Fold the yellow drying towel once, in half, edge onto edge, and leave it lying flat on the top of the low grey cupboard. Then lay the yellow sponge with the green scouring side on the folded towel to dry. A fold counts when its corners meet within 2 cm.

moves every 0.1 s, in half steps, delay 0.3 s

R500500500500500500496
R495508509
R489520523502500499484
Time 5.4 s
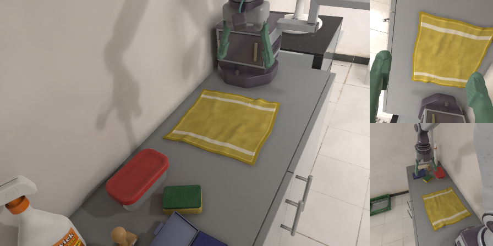C540 R525582399500600501415499552100

R479536539504500498500
R472550553505498497483
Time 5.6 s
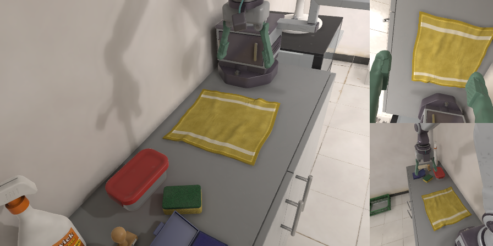C540 R524583400500600501415499552096

R468558564507498497500
R466560567509498496479
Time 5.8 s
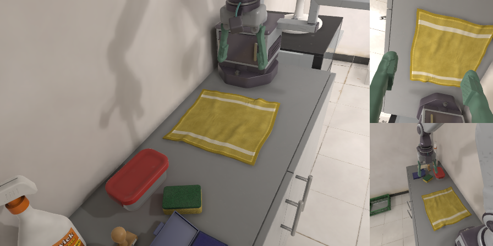C540 R522586404500600502415499552084

R465562570509498496500
R466562569509498496480
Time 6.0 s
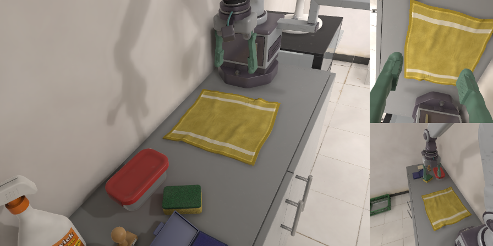C540 R519593411502600504414499552069

R466560569511498495500
R466560567511498495488
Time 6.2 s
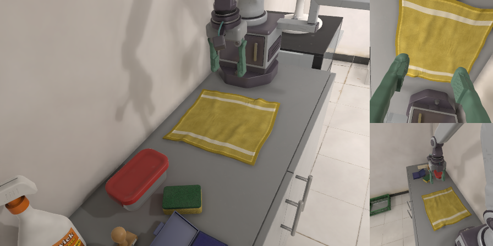C540 R515599418504600508414500551053

R466562567511498495500
R466564567511496495500
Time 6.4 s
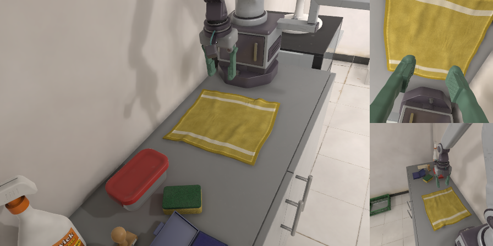C540 R511606426506599511414500550039

R466564567511496495500
R467564566509498496500
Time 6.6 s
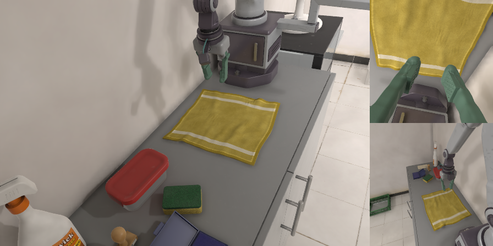C540 R507613433508598515413500550031

R468566564507498497500
R469570561507498497500
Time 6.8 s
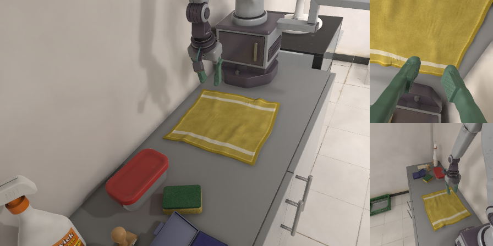C540 R504620441511598519412500548031

R472574553
R475576545503500501500
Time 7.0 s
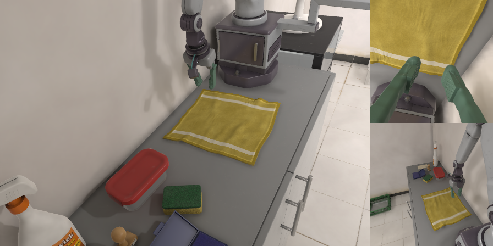C540 R500627448512597522412501548031

R482566533
R488550521
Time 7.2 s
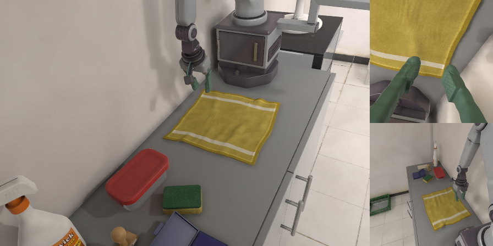C540 R497636454514596524412501547031

R493530512
R497512504
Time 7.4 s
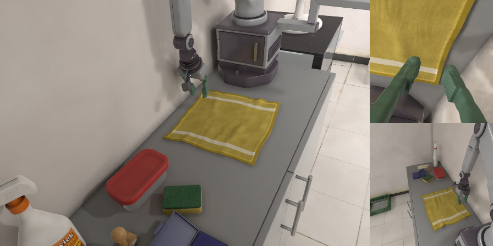C540 R495643458513596524412500547031

hold
R500500500
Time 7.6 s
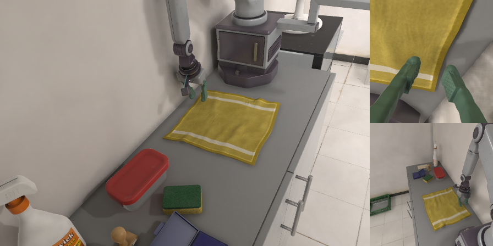C540 R494647459513596524412500547031

hold
hold
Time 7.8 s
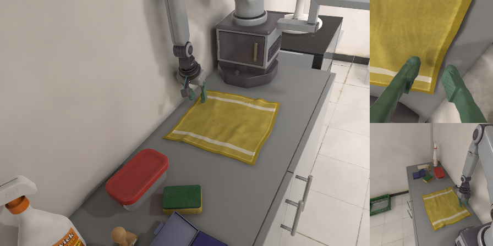C540 R494647459513596524412500547031

R502500499
R504504498
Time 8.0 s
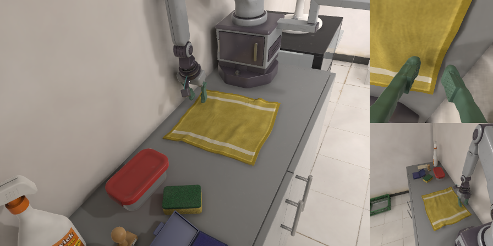C540 R494647459513596524412500547031

R504508498
R502510499
R500510500
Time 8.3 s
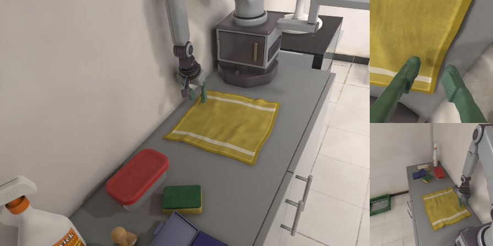C540 R494647459513596524412500547031

R500512500
R500512500
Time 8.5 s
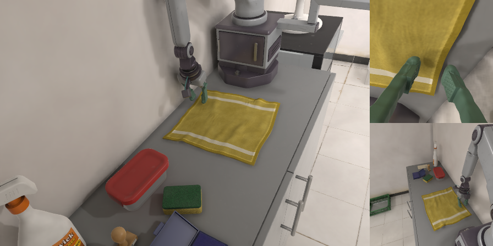C540 R495649459513596524412500547031

R500512500
R500500500
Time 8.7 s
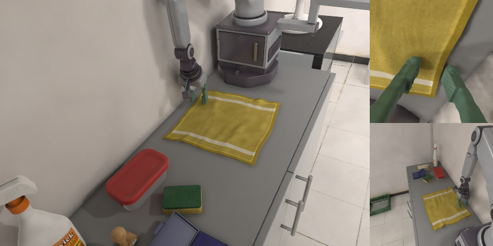C540 R495650459513596524412500547031

hold
hold
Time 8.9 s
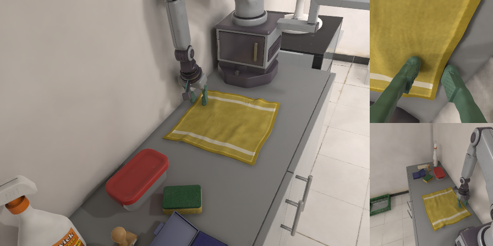C540 R495651459513596524412500547031

hold
hold
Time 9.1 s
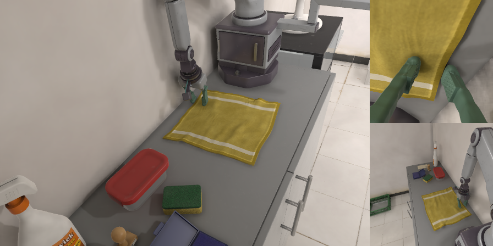C540 R495650459513596524412500547031

hold
hold
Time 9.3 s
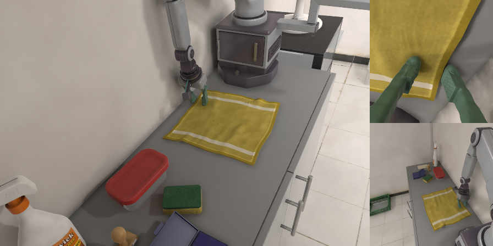C540 R495651459513596524412500547031

R499502498
R499504498500500500490
R504504498500500500490
R505504496500500500490
R507504497500500500495
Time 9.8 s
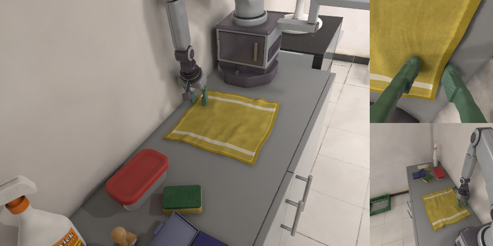C540 R495651459513596524412500547030

R507504497500500500490
R507504497
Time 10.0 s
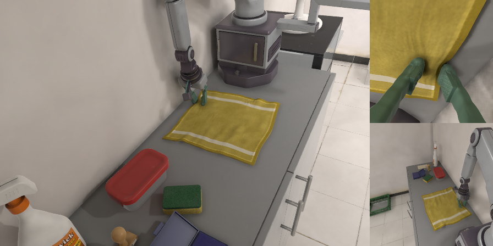C540 R495651459513596524412500547020

R506504495500500500495
R506504495500500500495
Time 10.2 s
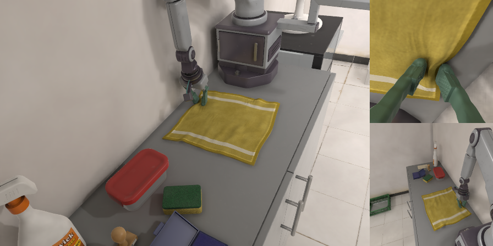C540 R496651458513596524412500547010

R507504497
R505502497
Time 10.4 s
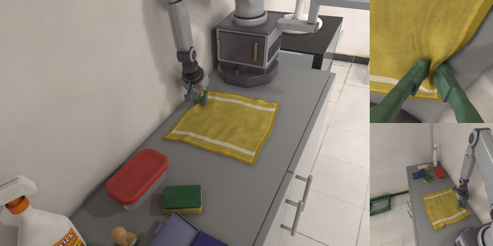C540 R497651458513596524412500548004

hold
R500500500500500500490
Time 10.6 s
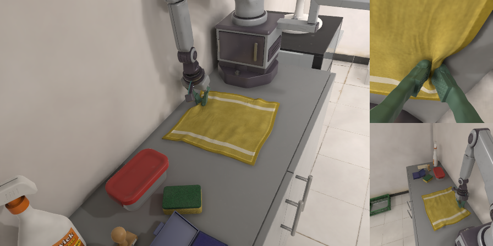C540 R497651458513596524412500548004

R500500500
hold
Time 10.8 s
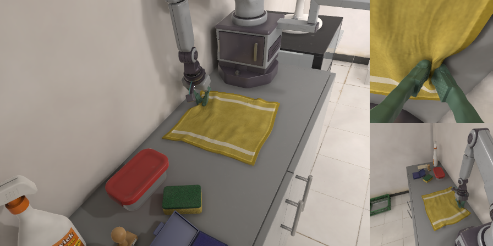C540 R498651457513596524412500548004

hold
R502496499506500508500
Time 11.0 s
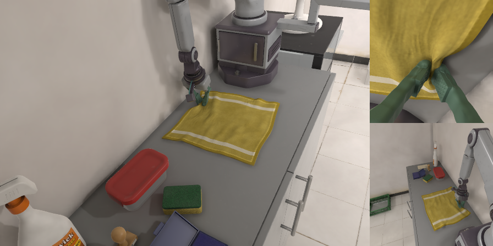C540 R498651457513596524412500548003

R504494498510500515500
R505492497511500519500
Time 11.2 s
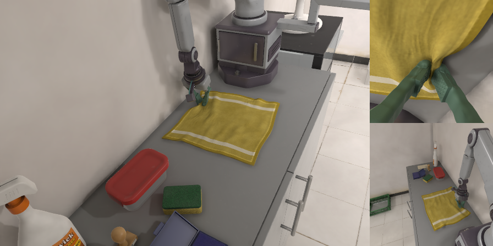C540 R498651457513596524412500548003

R506490499513500523500
R505488497515500526500
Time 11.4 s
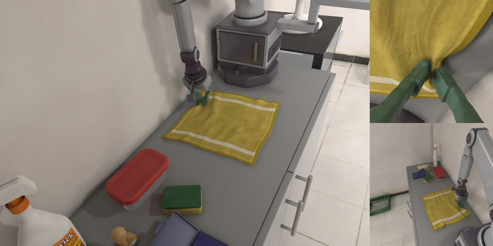C540 R498651457508596527412494547003

R505488496516500530500
R507488497520502533500
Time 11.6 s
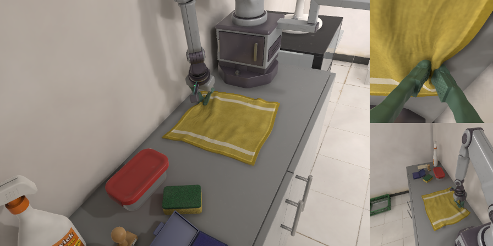C540 R499649457500595532413484547003

R509488496521502534500
R509488496518500533500
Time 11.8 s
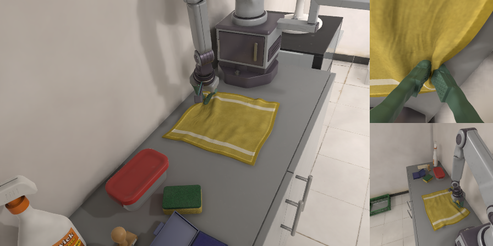C540 R499648457490592537415472545003

R509488496517500532500
R511490495520502533500
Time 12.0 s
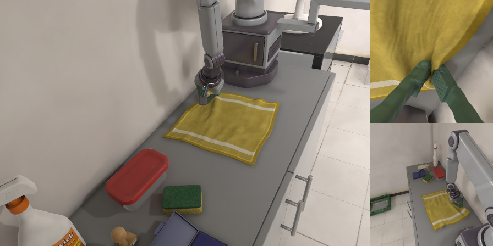C540 R500647456478587544420458543003

R514492496520502533500
R514492496520502533500
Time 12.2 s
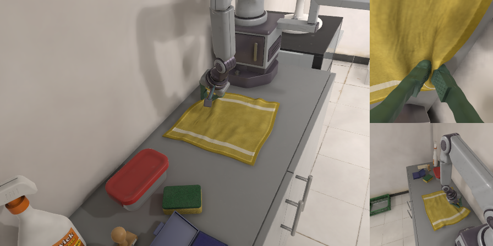C540 R501645456468581549426446540003

R515490495519502531500
R519492493518502529500
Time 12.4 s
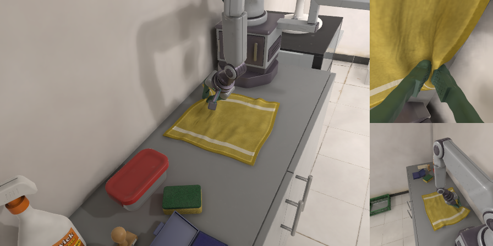C540 R502644455459572556434434536003

R533496486516502524500
R551498482512504516500
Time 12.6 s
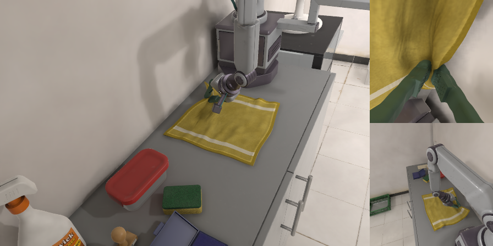C540 R504643454451562561442424531003

R563498479508506507500
R569500478504508498500
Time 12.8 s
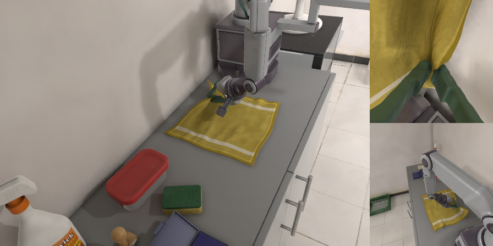C540 R507643453446554565450418526003

R573502476502506495500
R572502475499502494500
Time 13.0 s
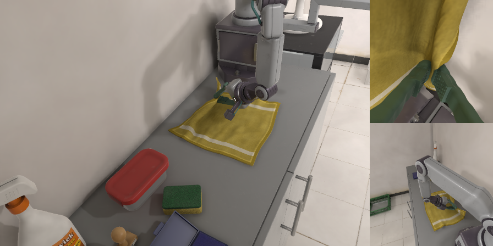C540 R514642451445550567454415525003

R573504472498502490500
R570504469494502487500
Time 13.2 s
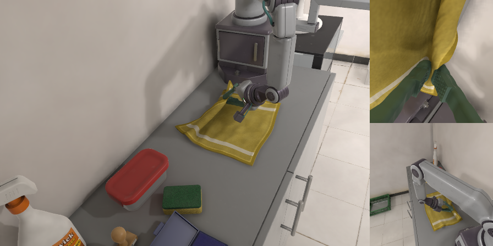C540 R522643448448550569453416525003

R568506466492500484500
R567506464492500484500
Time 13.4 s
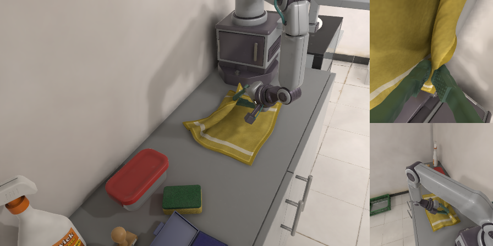C540 R530643445449552569450417526003

R558508468490500485500
R544508477491500486500
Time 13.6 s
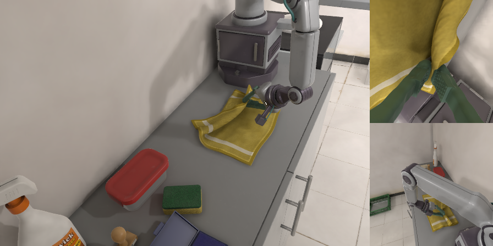C540 R538644441453557567445421528003

R523506487
hold
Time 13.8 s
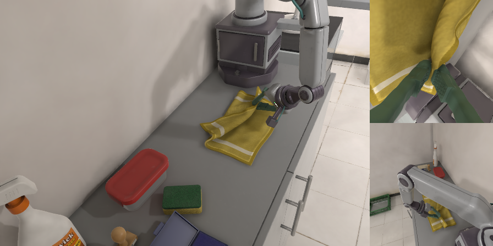C540 R544644438456562565441425531003

R500500500
hold
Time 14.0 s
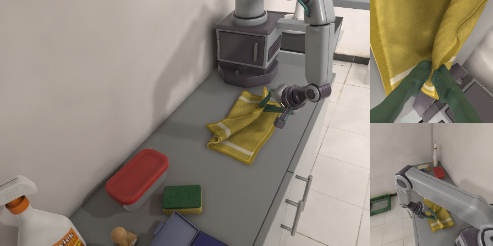C540 R547645436458564564439428532003

hold
R500500500499500498500
R502500499
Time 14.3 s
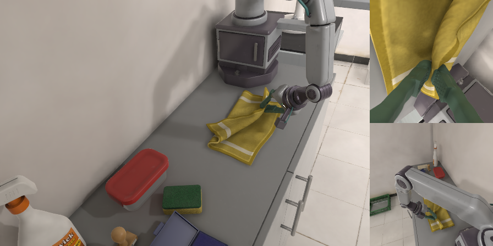C540 R547645436458564564439428532003

R506500495
R511500490
R513500490
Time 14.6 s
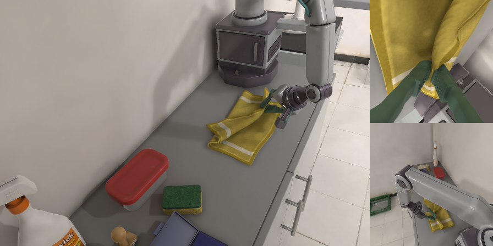C540 R547645436458565564439428532003

R511500490500500500515
R508500494
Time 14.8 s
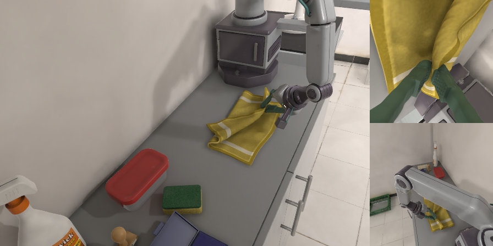C540 R548645435458565564439428533003

R508498494499500498518
R514496491497500495500
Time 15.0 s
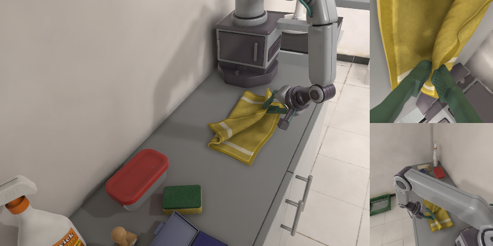C540 R550645434458565564439428532003

R521490488495500489506
R526480485489500481500
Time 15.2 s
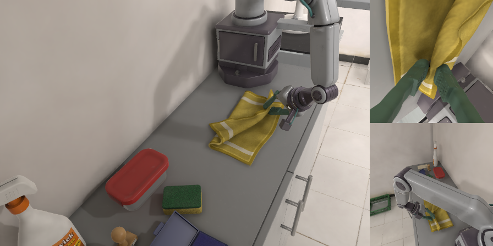C540 R550645434458564564439428532024

R515472486488502479500
R487472491489508485500
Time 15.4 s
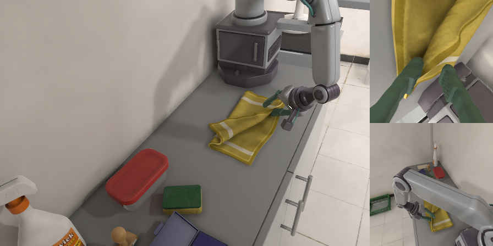C540 R552644433460566563437430533027

R460476495488514493500
R449484495485522496500
